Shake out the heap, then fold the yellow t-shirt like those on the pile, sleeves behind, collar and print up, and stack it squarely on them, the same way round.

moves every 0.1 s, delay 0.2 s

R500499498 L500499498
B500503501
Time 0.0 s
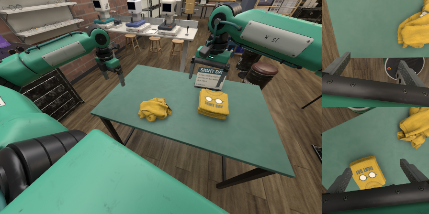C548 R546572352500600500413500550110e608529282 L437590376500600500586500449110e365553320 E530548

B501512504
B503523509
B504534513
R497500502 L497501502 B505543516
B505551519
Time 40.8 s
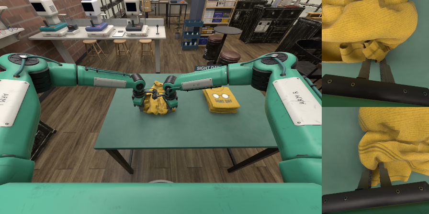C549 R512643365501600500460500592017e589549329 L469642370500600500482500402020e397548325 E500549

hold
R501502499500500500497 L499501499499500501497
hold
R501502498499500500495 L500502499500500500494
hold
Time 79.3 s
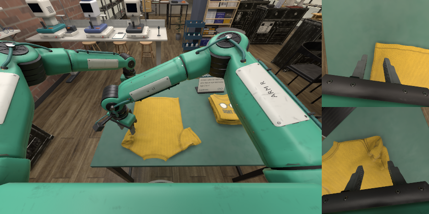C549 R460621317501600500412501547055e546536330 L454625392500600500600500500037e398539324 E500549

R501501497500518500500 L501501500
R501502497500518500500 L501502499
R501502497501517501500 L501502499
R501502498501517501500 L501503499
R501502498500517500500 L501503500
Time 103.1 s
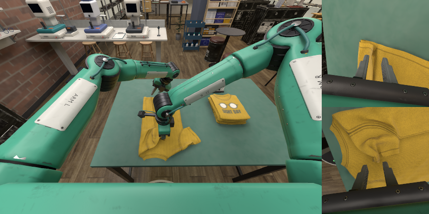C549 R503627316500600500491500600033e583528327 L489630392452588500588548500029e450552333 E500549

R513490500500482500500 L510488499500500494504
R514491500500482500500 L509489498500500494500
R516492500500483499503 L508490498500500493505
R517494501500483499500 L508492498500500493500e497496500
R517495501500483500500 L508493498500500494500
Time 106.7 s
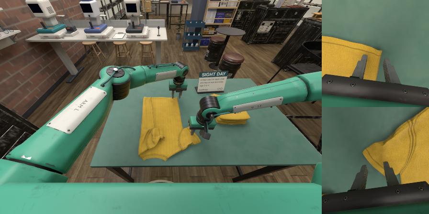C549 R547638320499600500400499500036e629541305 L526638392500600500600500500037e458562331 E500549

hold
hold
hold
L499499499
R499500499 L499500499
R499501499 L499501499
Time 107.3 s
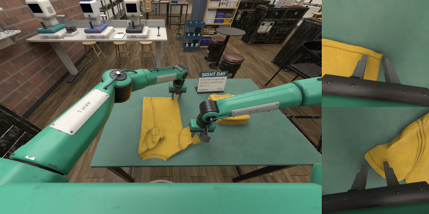C549 R548642320500600500400500500036e630544306 L526642393500600501600500500037e459564331 E500549

R499502499 L499502499
R499502499
R499502499 L499501498
R499501499500500500494 L498501498500500500494
hold
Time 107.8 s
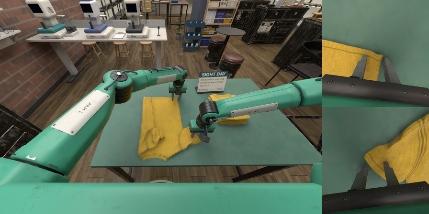C549 R548643320500600500400500500036e629545306 L526643393500600500600500500037e460565331 E500549

R498500499500500500494 L498501499500500500494
R498501499 L498501499
R498501499500500500494 L497501499500500499494
R497501499
R497501500500500500494 L497501499500500500494
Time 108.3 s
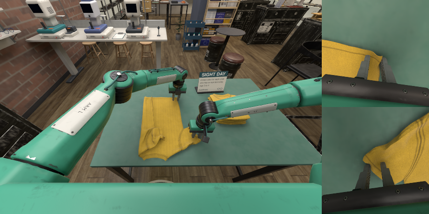C549 R548643320499600500400499500018e629545306 L526643393499600500600501500019e460565331 E500549

L497502499
R499501499500500499496 L497502499500500500496
R498501499 L497501499
R497502499500500500495 L497501499500500500495
L497502499
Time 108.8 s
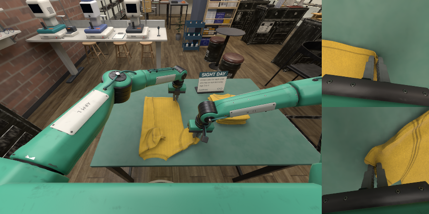C549 R547643320500600500400500500007e629546307 L525643393500600501600500500008e459565331 E500549

R499501499
R499501499 L497501499
hold
hold
L498502499
hold
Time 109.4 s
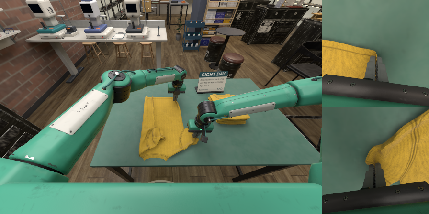C549 R546643320499600500400499500003e628546307 L524643393500600501600500500003e458565331 E500549

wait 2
R496494499 L498499499500500501500
R493485499500500501500 L497496499500500502500
R489477499500500503500 L495492499500500503500
R485471498500500504500 L494488499500500503500
R481470499500500504500 L493487499500500504500
R479473499500500503500 L491489499500500504500
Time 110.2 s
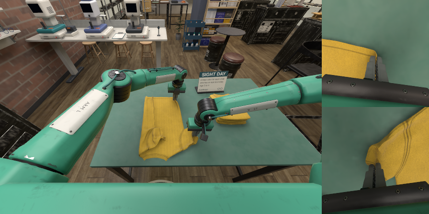C549 R544638320497600500400497500003e628543306 L524642392497600500600503500003e458564331 E500549

R476476499500500499500e481484513 L490490499500500500500
R474479499499500495500e467482521 L490490499499500495500
R471481500500499493500e461482523 L489490499499500492500
R471484499500499492500e459483522 L488491499500500492500
R471487499500500492500 L488492498500500492500
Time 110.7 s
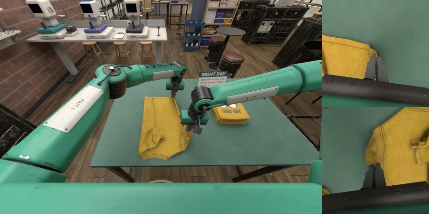C549 R532624320497600500400497500003e620535312 L519636393496600500600504500003e453560332 E500549

R471489499500500492500 L487493498500500491500
R470492499500500491500 L487495499500500491500
R468496499500500491500 L487497499500500490500
R468501499500500490500 L488500499500500489500e474506500
R469504499501500489500 L489502499500500489500
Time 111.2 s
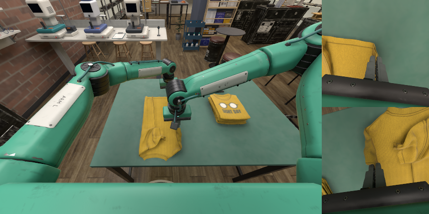C549 R517617320512599499401512499003e596527323 L513632393512599500599488500003e437559334 E500549

R471507499501500489500 L490503498500500489500
R472509499500500490500e446505507 L490504498500500489500
R472511499500500490500 L490504499500500489500
R473513499500500489500 L490505499500500489500
R475516499500500488500 L490507498500500488500
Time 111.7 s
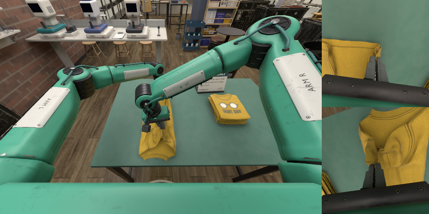C549 R501620320532595499405532500003e567528329 L508634392531595500595469500003e422563332 E500549

R478517499501500488500 L491507499500500488500
R482519498501500490500 L492507499500500489500
R486519499500499492500 L494507499500500491500
R490515499500499494500 L496506499500500493500
R494510499501500495500 L498503499500500495500
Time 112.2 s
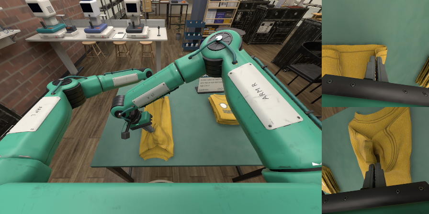C549 R488629320551586499414551500003e541536329 L503638392551586500586449500003e410572329 E500549

R497505499 L499501499
hold
L501499499500500500500
hold
hold
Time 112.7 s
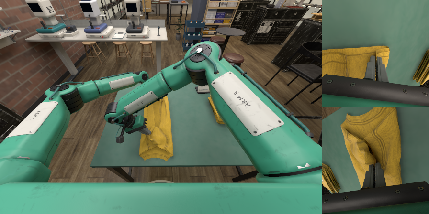C549 R484635320558582500418558500003e532541327 L501640393557582500582443500003e407577327 E500549

hold
R502499499 L501499499
L502499499
R502500500
hold
hold
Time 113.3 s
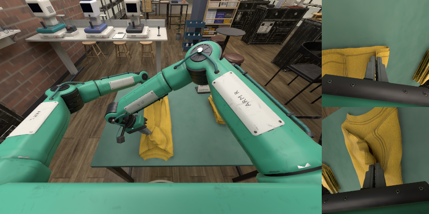C549 R485635320557582500418557500003e532541327 L501640393557582500582443500003e407577327 E500549

hold
R500499499
L502499498
R499500499 L503498498
R499500499500500500510 L503498499500500500510
R500500499500500500507 L502497499500500500507
R500499499500500500518 L501497498500500500514
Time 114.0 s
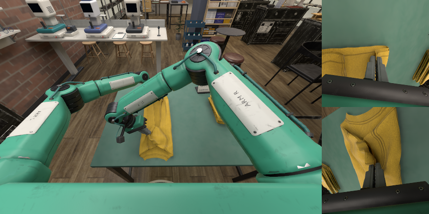C549 R484635320558582500418558500003e532542327 L502639392557582500582443500003e407577327 E500549

R500498499
R501497499 L500498499
hold
R501499499
hold
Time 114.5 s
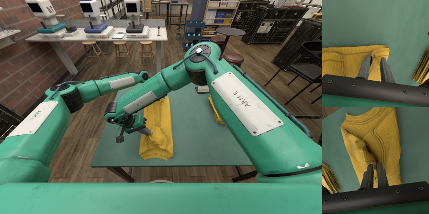C549 R484634320558582500418558500010e532542327 L502639392557582500582443500022e407576327 E500549

L501499499
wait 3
R490498499 L491497499
R480495499500500501503 L480494499500500500503e487497496
R482487499500500506500 L470488499500500503500e483489496
R492478499500500511500 L467482499500500506504e484484497
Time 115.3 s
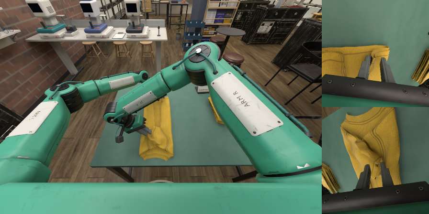C549 R482634320557582500418557500022e530542327 L500639392557582500582443500022e405576326 E500549

R502471499500500515500 L471478499500500508500e487481498
R507468499500501517505 L475477499500501509503e491479499
R512471501501505515500 L476478499502507508500e493480499
R517475502502508512500 L477479499504512507500e495485499
R525478504502510511500 L478481499506514507500
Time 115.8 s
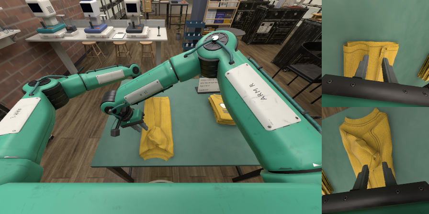C549 R478623320539592500408539500030e541534328 L484630392548588500588452500030e396567324 E500549

R533480506502510511504 L480482499506514507505
R540483508502510511500e563490495 L484484499505514507500
R543485509501510510500e564492491 L486485499505513506500
R544488510501509509500e564495487 L487487499505512506500
R544490510501508508504 L488488499504511505503
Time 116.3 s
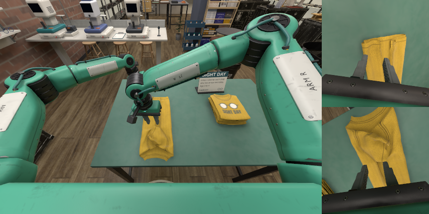C549 R493611323518598499403518518034e571525328 L473620392537593498590464473035e393559323 E500549

R542493509501506507500 L491490500503510504500
R537495508501505506500 L493493500503508504500
R529497506501504504500 L495495499503506503500
R520498504501503503500 L497496499502504502500
R510498502 L498497499
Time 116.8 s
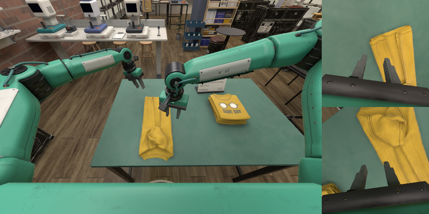C549 R515606329502600499405503531038e603525319 L466614393528596499585475454038e391555323 E500549

R503499500500501500500
hold
hold
hold
hold
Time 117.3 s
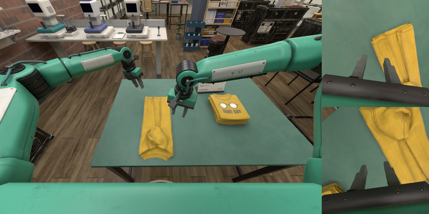C549 R521606330500600500406500534038e610526316 L466613392526596500584477450038e391554322 E500549

R502499507499504501500 L501499499500503500500
R503500517498508502500 L500499499501506500500
R503501525498512503500e505506500 L501500499502509500500e504499504
R503501530497515504500e503507501 L501500499502511501503
R503502532497516505500e502510502 L501500500502512501500
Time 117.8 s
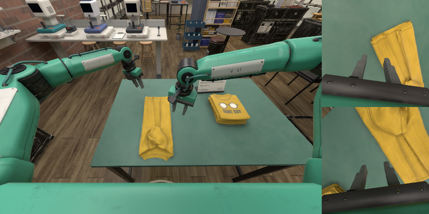C549 R521606335498600498409499542038e610527316 L466613392526596499580477445038e391555323 E500549

R502503532497516505503e501511503 L501501500501512500500
R501503532497516505500e499511504 L502501500501512500500
R499504531497516505500 L503501500502512500500
R498505530497516505500 L503501500502512500500
R498505530497516505500 L503502500502512500500
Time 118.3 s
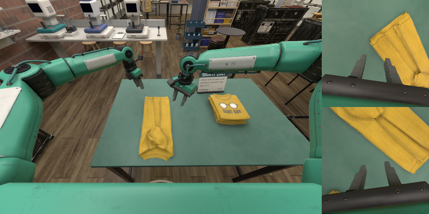C549 R522608353487599494426495567041e611532317 L466614393525597496566480428041e393555324 E500549

R498505530497516505500 L503502500502512500500
R497505529497516504500 L503502500501512500500
R495507528496516502500 L504503500501514499500
R494510528496516500500e479508512 L505506500502515499500
R491513528495516499500 L506509501502516499500
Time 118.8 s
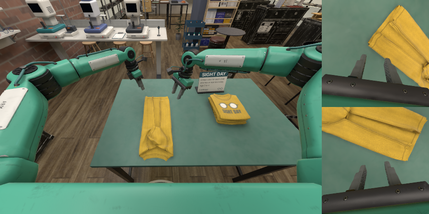C549 R520611370477597492450495587041e608538320 L468616394524597493547482414041e396556325 E500549

R488515527495516498500 L508510501502516498500
R485519527494516498500 L510513501502516498500
R483520527494516498500 L510514501502516498500e517510506
R482521524495515498500 L510514501502515499500e517509505
R483519521496513498500 L510514500502513499500e516507505
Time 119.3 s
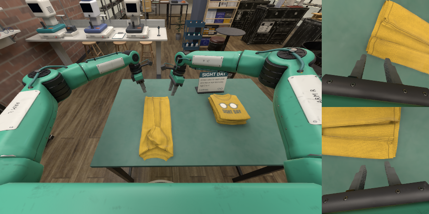C549 R514620385477596488478507597041e594545327 L472622395524596489518484403041e402561327 E500549

R487515516497510499500 L508511499502511499500e513508504
R491510511498507500500 L506506500502508499500
R495505505500504500500
hold
hold
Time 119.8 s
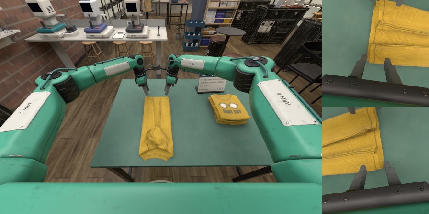C549 R507629395476596485498515599041e578553332 L477628395524596487498487401041e407564329 E500549

hold
R501506500 L500507500
R500514500 L500515500
R500518500 L500518500499500500500
R500517500 L500517500
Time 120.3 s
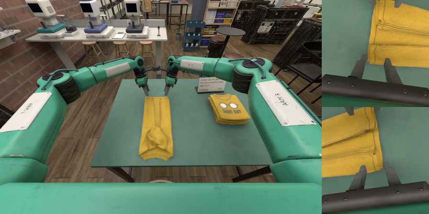C549 R507631396476596486498514599041e577554332 L477631396524596487498487401041e408565329 E500549

R500516499 L501516500
R500515499 L500515500
R500509499 L500509499
R500502499
hold
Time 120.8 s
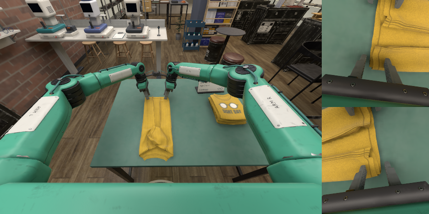C549 R507640396476596486498514599041e575560332 L477640396524596486498486401041e410571329 E500549

hold
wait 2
R500500499 L501500499
R500501498 L501501499
R500502498 L501502498
R500502498 L501502498
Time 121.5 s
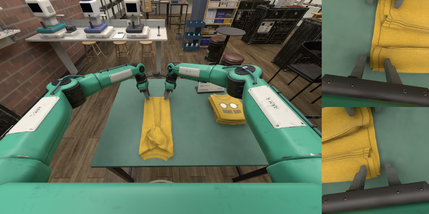C549 R506640396476596486498514599041e575561332 L477641396524596486498486401041e410571329 E500549

R499502498 L501502499
R499502498500500500494 L501501499500500500494
R500501498 L501501498
R500501497500500500487 L500501497500500500493
R500501497
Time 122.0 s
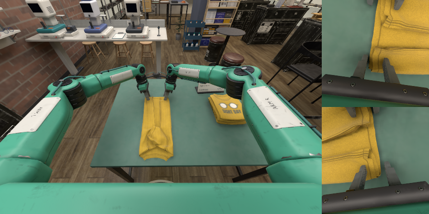C549 R506642396476596487498514599035e575561332 L477642396524596486498486401035e411572329 E500549

R500500497500500500493 L500501497500500500493
R500501496 L500501496
R500501497500500500493 L500500496500500500493
R500501497 L501501496
R500501497500500500494 L500501498500500500494
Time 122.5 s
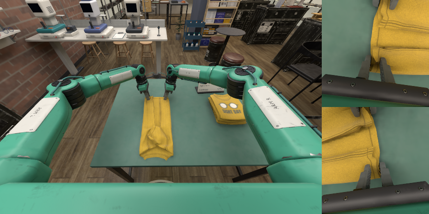C549 R506642395476596487498513599015e575561332 L477642395524596486498486401015e410572329 E500549

R500501497 L500501498
R500502498 L500501498
R500502497500500500495 L500501497
hold
hold
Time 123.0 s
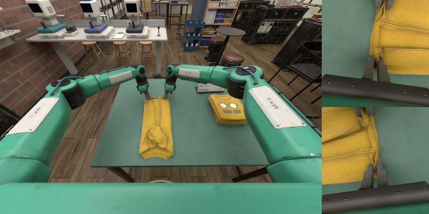C549 R506642394476596486498514599004e576561332 L477642394524596486498486401008e409572329 E500549

R500502498 L500502498
hold
L500501498
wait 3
R501495498 L499495498
R501487497 L499487497
R500478495 L499477495
R500471492501500500500 L500471492501499500495
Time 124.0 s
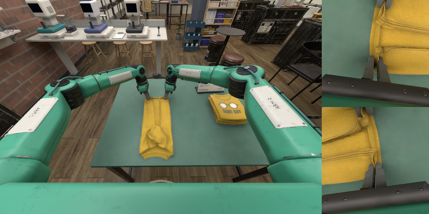C549 R506641393476596486498514599004e577560332 L477641393524596486498486401008e408572328 E500549

R501469490502500500500 L500470489502499500500
R501471488502500500500 L500471488502500500500e489486497
R500473486503500500500 L500473486503500500500e488486497
R500474485503500500500 L500473485503499500500e487485496
R500475483504500500500 L500476482504499500500
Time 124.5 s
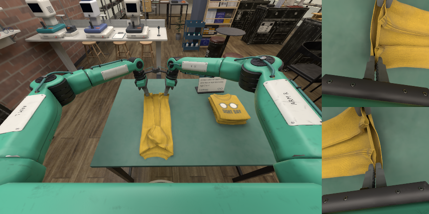C549 R506628389476596489499511599004e583551331 L477628389524596489499489401005e402566327 E500549

R500476481505501500500 L500476481505500500500
R500479481504501500500 L500480481504500500500
R501482482503500500500 L500482482503499499500
R500487486503500500500 L500488485503500500500
R500491489 L500491490502500500500
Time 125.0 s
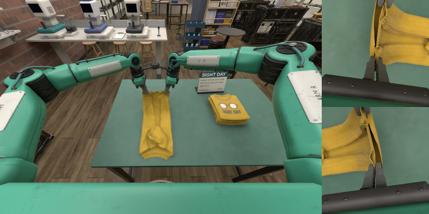C549 R506616381476597497500503600004e592540327 L477616381524597497500497400005e392559323 E500549

L501495494
R500498497
R500499499
hold
hold
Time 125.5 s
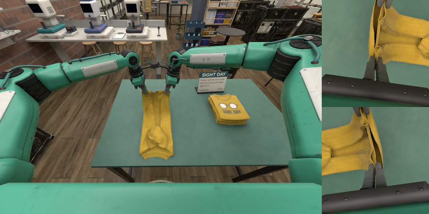C549 R506612376476597499500501600004e595536326 L477612376524597500500500400005e389557321 E500549

hold
B499500500
B491500500
B477500500
R500497496501500500500 B462500500
B452500500
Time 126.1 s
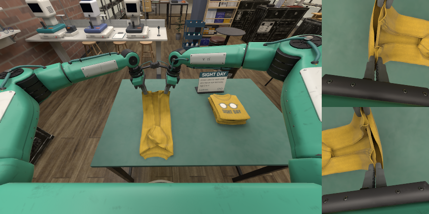C549 R506612376476597499500501600004e595536324 L477612376524597499500499400005e389557320 E500549

B447500500
R501500500 B449500499
B456500499
B469500500
R500501501 B485500500
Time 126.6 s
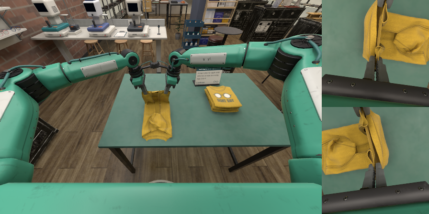C549 R506611376476597500500500600004e595536327 L477611376524597500500500400005e389557322 E500549

hold
L500501502
hold
hold
hold
